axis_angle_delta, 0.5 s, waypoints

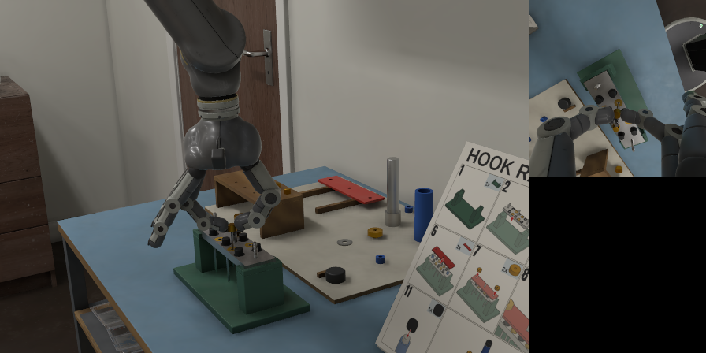R 472 -202 120, 2 -2 -100, -82 57 -3, 9, tips 0 -18 158, 30 110 168, 0 14 160, -30 117 164. Base. Camera -24 -1138 540, 49 82 -31, 85 -53 -5

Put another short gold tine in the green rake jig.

position: -0.1 0.1 -2.1; rotation: -0.52 -0.85 0.00 0.6; gripper: 0.4; thumb: 0.0 0.2 0.0; index: 0.0 0.0 0.0; middle: 0.0 -0.3 -0.1; ring: 0.0 -0.1 0.1
